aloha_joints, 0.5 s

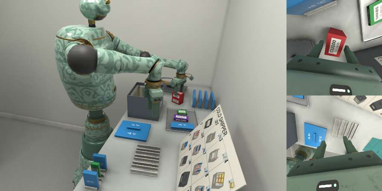R joints 117 66 -123 116 121 -91 53, 397 -331 1092, 0 0 -100, 36 -93 0, 56. L joints 64 15 -56 47 87 -107 18, 589 207 948, 0 0 -100, -64 -77 0, 67. Torso joints 438. Base. Camera 402 -1016 1498, -6 90 -44, 100 8 2
[1.121, 0.268, -0.969, 0.818, 1.512, -1.866, 0.307, 0.61, 2.049, 1.147, -2.144, 2.025, 2.115, -1.590, 0.920, 0.51, 0.438, 0.000, 0.000, 0.000]

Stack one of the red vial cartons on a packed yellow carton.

[1.123, 0.265, -0.969, 0.811, 1.511, -1.865, 0.303, 0.56, 2.049, 1.147, -2.144, 2.025, 2.115, -1.590, 0.920, 0.51, 0.438, 0.000, 0.000, 0.000]
